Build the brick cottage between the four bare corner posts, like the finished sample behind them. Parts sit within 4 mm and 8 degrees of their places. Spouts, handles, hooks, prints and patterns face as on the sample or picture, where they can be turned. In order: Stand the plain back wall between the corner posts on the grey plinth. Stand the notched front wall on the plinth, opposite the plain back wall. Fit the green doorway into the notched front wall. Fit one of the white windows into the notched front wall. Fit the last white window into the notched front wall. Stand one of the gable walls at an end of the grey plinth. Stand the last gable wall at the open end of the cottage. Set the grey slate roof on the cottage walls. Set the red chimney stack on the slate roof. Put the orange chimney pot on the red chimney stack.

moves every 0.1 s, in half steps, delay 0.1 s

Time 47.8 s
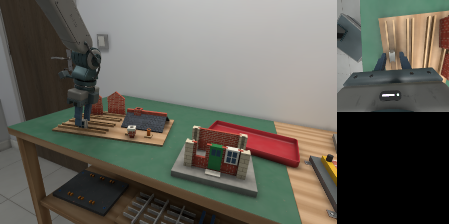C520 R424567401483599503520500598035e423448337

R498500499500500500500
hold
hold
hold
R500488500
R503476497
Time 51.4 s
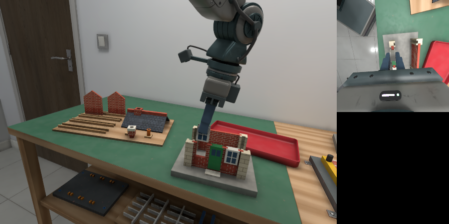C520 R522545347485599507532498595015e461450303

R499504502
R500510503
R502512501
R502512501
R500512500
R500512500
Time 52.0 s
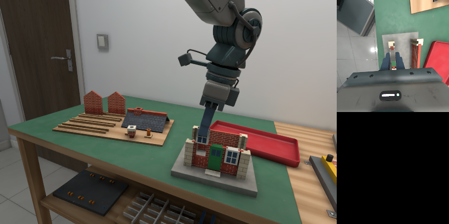C520 R522547347485599507532498595015e462451304

hold
hold
hold
R500510500
R500522500
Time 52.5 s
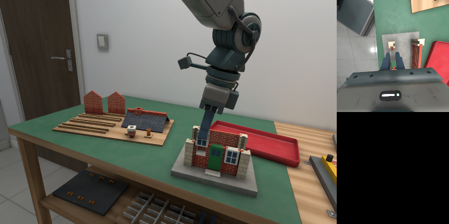C520 R522549347485599507532498595015e463452304

R500532500
R500534500
R500526500
R500516500
R500508500
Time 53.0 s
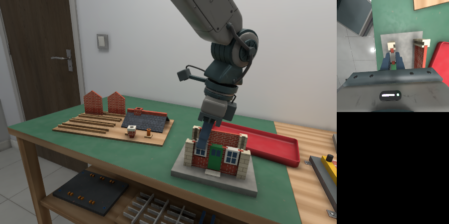C520 R522557347485599507532498595015e465455305

hold
hold
R500502500499500502510
hold
hold
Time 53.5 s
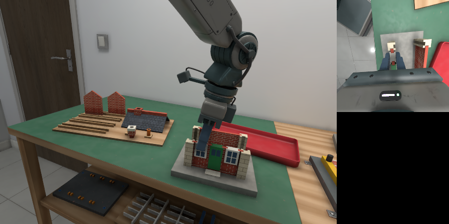C520 R522557347484599507532499595025e465455305

hold
R500492500
R500482500
R493466505
R480452517500500497500
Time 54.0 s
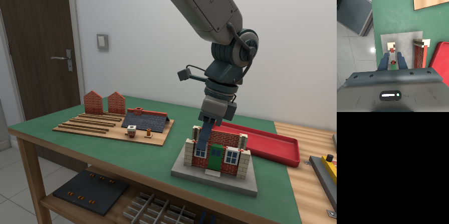C520 R521554347484599507532499595025e464453305

R463452534500498497500
R446464548500498497500
R434478559498496496505
R425486567497494495500
R421490572497494495500e458480528
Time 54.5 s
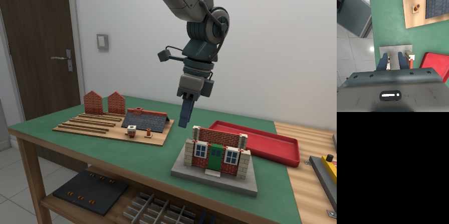C520 R507545361488599505529498596030e453445310

R421494572498494493500
R422494570498494493500
R421492572496494492500
R419492573496494492500
R421492572498494490500
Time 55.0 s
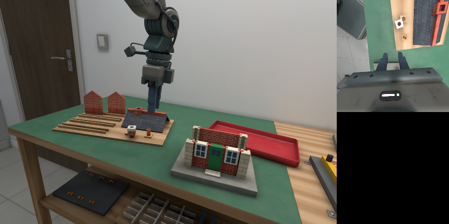C520 R486543380495600502524499597030e441442319

R421492572498492490500
R421492572498492490500
R421494572498492493500
R421492572499492492500
R421492572498492490500
